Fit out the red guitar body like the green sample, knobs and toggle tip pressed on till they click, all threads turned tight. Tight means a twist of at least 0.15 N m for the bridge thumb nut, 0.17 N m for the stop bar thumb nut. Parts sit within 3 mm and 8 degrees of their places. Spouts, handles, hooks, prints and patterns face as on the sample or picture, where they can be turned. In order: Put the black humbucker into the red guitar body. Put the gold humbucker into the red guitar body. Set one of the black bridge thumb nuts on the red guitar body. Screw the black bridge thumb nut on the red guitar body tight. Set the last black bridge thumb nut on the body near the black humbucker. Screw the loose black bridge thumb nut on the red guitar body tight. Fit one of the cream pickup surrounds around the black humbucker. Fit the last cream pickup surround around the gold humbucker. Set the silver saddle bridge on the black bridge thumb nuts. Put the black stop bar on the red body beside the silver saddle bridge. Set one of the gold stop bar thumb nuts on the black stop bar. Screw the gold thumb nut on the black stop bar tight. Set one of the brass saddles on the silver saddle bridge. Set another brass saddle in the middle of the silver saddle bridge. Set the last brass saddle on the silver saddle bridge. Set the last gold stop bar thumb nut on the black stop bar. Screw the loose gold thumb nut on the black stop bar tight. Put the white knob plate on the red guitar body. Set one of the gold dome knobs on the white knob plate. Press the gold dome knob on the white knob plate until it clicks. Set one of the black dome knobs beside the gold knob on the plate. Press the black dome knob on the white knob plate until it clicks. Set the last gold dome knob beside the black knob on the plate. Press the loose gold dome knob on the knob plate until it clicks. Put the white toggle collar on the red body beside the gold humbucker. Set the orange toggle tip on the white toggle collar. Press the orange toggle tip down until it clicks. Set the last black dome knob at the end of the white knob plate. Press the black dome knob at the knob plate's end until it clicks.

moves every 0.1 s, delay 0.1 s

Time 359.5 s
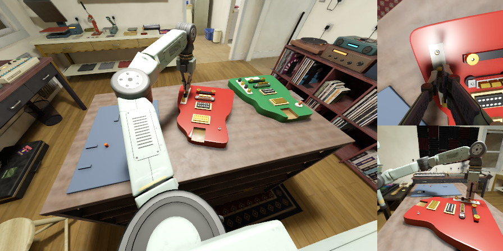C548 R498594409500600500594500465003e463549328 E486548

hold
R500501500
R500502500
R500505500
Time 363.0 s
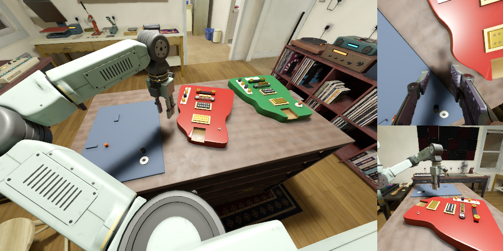C548 R475590351500600501590501456042e420544283 E486548

R479500448499503500500
R478501446499503500500
R479503447499503499500
R479509448
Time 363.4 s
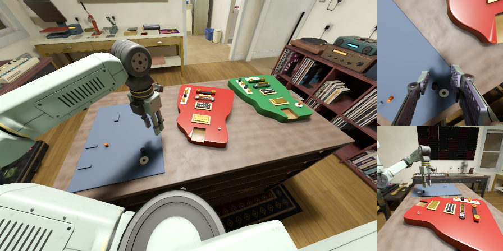C548 R466590329500600501588501452042e413547261 E486548

R480515450499502500500e499508439
R484518460499503500500e503504447
R489519471
R494515485
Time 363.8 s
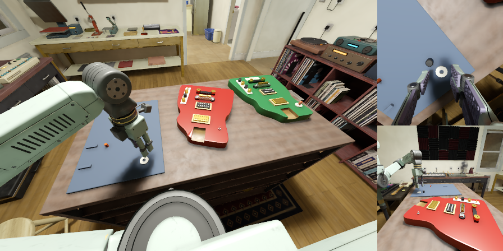C548 R459596310500600501586500449042e411552237 E486548

R497509495
hold
hold
hold
R500502499
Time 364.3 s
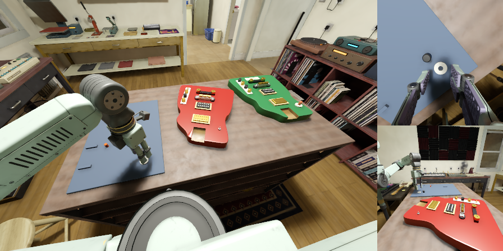C548 R458599308500600500586500449042e411555232 E486548

R501505499
R501511499
R500516500
R500519500
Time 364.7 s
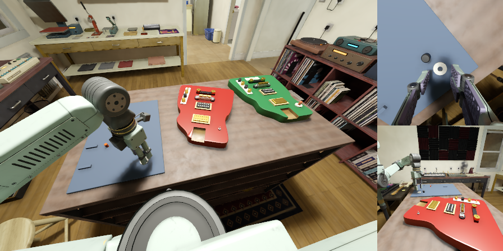C548 R458602308500600500586500449042e410556232 E486548

R500518500
R500513500
R500507500
R500503500
